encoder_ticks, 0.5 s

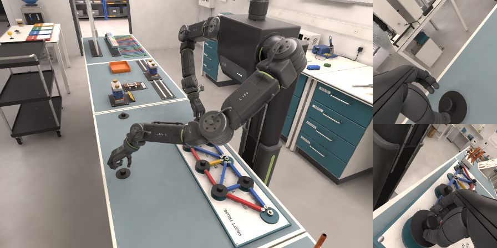R joints 21 78 -89 130 61 -24 -50, 155 -200 62, -1 0 -100, -11 99 0, 16, tips 12 24 104, 20 53 106, 4 51 105, -9 35 47, -18 35 43. L joints 49 9 -74 57 24 -46 48, 602 2 49, 0 -1 -100, -97 24 0, 43, tips 12 -11 104, 20 -67 105, 6 -67 105, -8 -33 55, -18 -33 50. Torso joints 904. Base. Camera 639 757 737, -33 -77 -55, -93 37 3
2286,2935,1030,3524,2746,1770,1478,16,12,24,104,20,53,106,4,51,105,-9,35,47,-18,35,43,2603,2149,1211,2702,2318,1519,2591,43,12,-11,104,20,-67,105,6,-67,105,-8,-33,55,-18,-33,50,904,0,0,2048

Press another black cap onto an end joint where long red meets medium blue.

2372,2931,952,3492,2912,1787,1345,1,15,42,98,18,42,102,5,44,102,-9,35,47,-18,35,43,2603,2149,1211,2702,2318,1519,2591,43,13,-12,104,21,-67,105,6,-67,105,-8,-33,55,-18,-33,50,904,0,0,2048
